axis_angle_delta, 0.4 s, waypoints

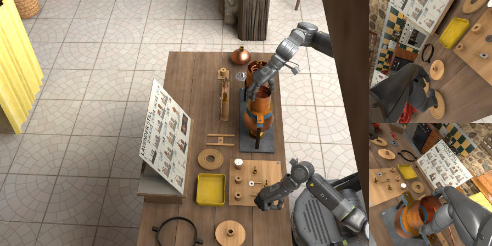R 461 -214 280, 3 2 -100, 94 33 4, 79, tips 15 -1 125, 24 92 126, 6 93 125, -10 43 56, -22 42 51. L 521 270 144, 6 34 -94, -98 19 0, 10, tips 17 -30 106, 18 -65 108, 6 -43 74, -10 -40 66, -22 -39 60. Base. Camera 830 1100 1636, -1 -66 -75, -99 8 -5

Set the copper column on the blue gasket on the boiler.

right position: 0.0 0.0 -0.9; rotation: -0.86 -0.06 0.51 0.3; gripper: 6.5; thumb: 0.1 3.6 -0.2; index: -0.2 -2.1 0.0; middle: 0.0 -1.9 -0.2; ring: 0.0 0.0 0.0; little: 0.0 0.0 0.0
left position: 0.0 0.0 0.0; rotation: -0.29 -0.95 -0.06 0.2; gripper: 1.0; thumb: 0.0 0.1 0.0; index: 0.0 0.0 0.1; middle: 0.0 0.0 0.0; ring: 0.0 0.1 -0.1; little: 0.0 0.0 0.0
base: 0.0 0.1 0.0
